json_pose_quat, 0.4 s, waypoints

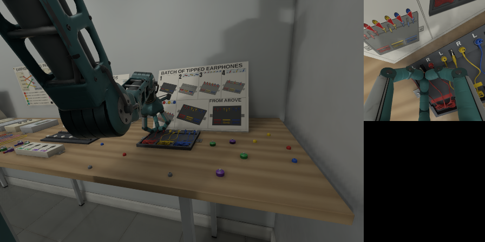R 232 491 21, 13 21 -97, -3 -98 -21, 5, tips 0 -11 136, 9 5 136, -9 5 136. Base. Camera 195 -172 255, 20 93 -30, 97 -24 -10
{"arm": {"position": [0.232, 0.491, 0.021], "rotation": [0.106, -0.992, 0.021, -0.063], "gripper": 0.005, "thumb": [0.000, -0.011, 0.136], "index": [0.009, 0.005, 0.136], "middle": [-0.009, 0.005, 0.136]}, "base": [0.000, 0.000, 0.000]}

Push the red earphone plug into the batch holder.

{"arm": {"position": [0.233, 0.491, 0.009], "rotation": [0.108, -0.992, 0.019, -0.064], "gripper": 0.000, "thumb": [0.000, -0.008, 0.134], "index": [0.005, 0.003, 0.133], "middle": [-0.005, 0.003, 0.133]}}
